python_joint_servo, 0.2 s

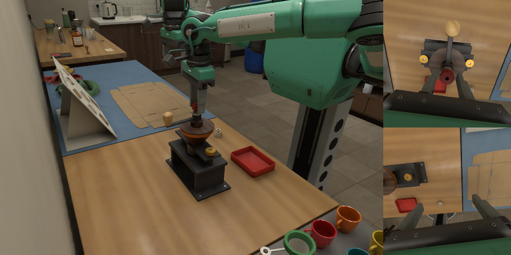R joints 105 46 -83 106 -75 103 -117, 538 -216 305, 0 1 -100, 0 -100 -1, 110. L joints 117 15 -111 87 117 -79 55, 602 15 251, 1 0 -100, -16 -99 0, 42. Torso joints 627. Base. Camera 1009 592 568, -49 -73 -48, -83 55 1
right.servo_j([1.833, 0.806, -1.456, 1.856, -1.306, 1.802, -2.049])
right.gripper.move(0.110)
left.servo_j([2.044, 0.270, -1.931, 1.517, 2.037, -1.386, 0.960])
left.gripper.move(0.042)
torso.move(0.627)
base.move(0.000, 0.000, 0.000)

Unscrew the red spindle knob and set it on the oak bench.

left.servo_j([1.996, 0.284, -1.866, 1.519, 1.977, -1.429, 0.471])
